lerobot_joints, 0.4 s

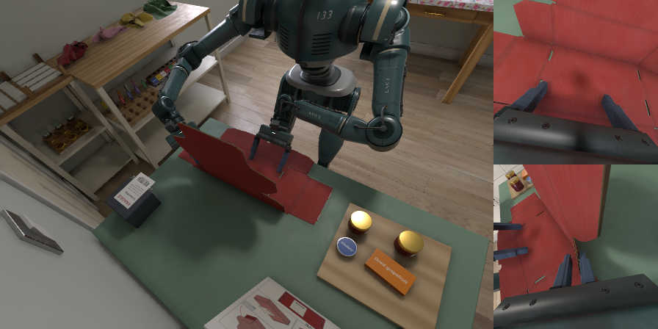R joints 56 46 -59 81 104 -59 -47, 562 -162 59, 22 72 -66, 92 -37 -10, 15. L joints 61 23 -94 118 10 -94 95, 445 29 18, 75 -1 -66, -1 -100 0, 103. Torso joints 390. Base. Camera 856 338 704, -43 -42 -80, -55 82 -14
{"right_j1.pos": 56.1, "right_j2.pos": 45.5, "right_j3.pos": -58.8, "right_j4.pos": 81.0, "right_j5.pos": 104.0, "right_j6.pos": -59.0, "right_j7.pos": -46.8, "right_grip.pos": 13, "left_j1.pos": 60.5, "left_j2.pos": 22.8, "left_j3.pos": -94.3, "left_j4.pos": 117.6, "left_j5.pos": 10.0, "left_j6.pos": -93.7, "left_j7.pos": 94.6, "left_grip.pos": 94, "t1.pos": 390.0, "forward.pos": 0.0, "left.pos": 0.0, "turn_left.pos": 0.0}

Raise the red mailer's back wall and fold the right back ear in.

{"right_j1.pos": 64.8, "right_j2.pos": 43.2, "right_j3.pos": -66.3, "right_j4.pos": 83.7, "right_j5.pos": 92.1, "right_j6.pos": -65.3, "right_j7.pos": -7.1, "right_grip.pos": 22, "left_j1.pos": 59.7, "left_j2.pos": 23.3, "left_j3.pos": -94.5, "left_j4.pos": 116.3, "left_j5.pos": 11.6, "left_j6.pos": -91.6, "left_j7.pos": 94.6, "left_grip.pos": 94, "t1.pos": 388.8, "forward.pos": 0.0, "left.pos": -0.1, "turn_left.pos": 0.0}
